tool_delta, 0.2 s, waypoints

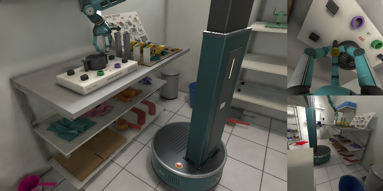R -227 276 984, 0 100 0, -45 0 -89, 19, tips 0 -17 151, 16 9 151, -16 9 151. Base. Camera 1199, -1 50 86, 100 2 0

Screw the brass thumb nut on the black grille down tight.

R499502498500500500501t500529482i465481472m537478469 B500500500
